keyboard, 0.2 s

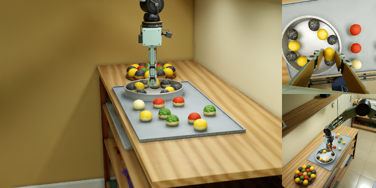R 42 530 2060, 0 100 0, -7 0 -100, 45. Base. Camera 630, -1 28 96, 100 2 0

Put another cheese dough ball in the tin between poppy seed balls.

> a1 f26 s1 x1
